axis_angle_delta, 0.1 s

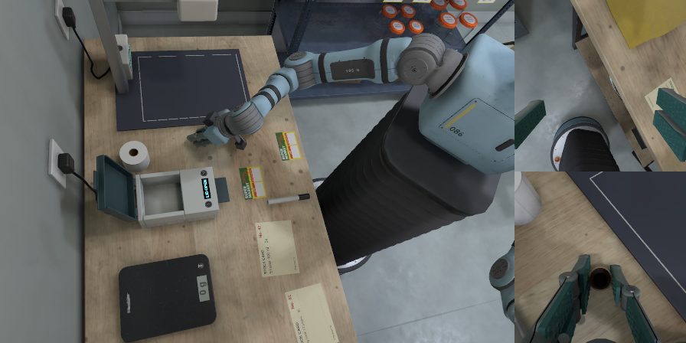R 355 -593 944, 9 -54 -83, -99 -16 0, 24. L 565 206 1070, 30 -15 -94, 27 -93 24, 120. Camera 755 -302 1800, -43 -10 -90, -54 82 17

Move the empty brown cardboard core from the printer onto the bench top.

right position: 0.0 -0.1 -0.1; rotation: 1.00 0.01 -0.01 0.6; gripper: 4.8
left position: 0.0 0.0 0.0
